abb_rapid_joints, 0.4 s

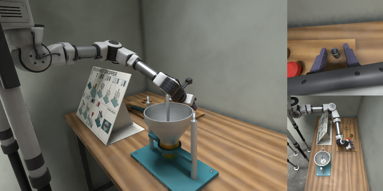R joints -1 90 115 96 144 75 -111, 771 -366 47, 75 -5 -66, -6 -100 1, 40. Torso joints 663. Base. Camera -11 -739 399, 72 62 -31, 63 -77 -8
MoveAbsJ [-0.7,89.9,115.3,95.7,144.0,75.0,-110.8], vmax, fine, tool0;
g_MoveTo 40.0;
Set_torso [663.4];
Set_base [0.0,0.0,0.0];

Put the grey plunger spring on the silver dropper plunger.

MoveAbsJ [-0.6,89.9,115.1,95.6,143.8,75.4,-111.1], vmax, fine, tool0;
g_MoveTo 0.0;
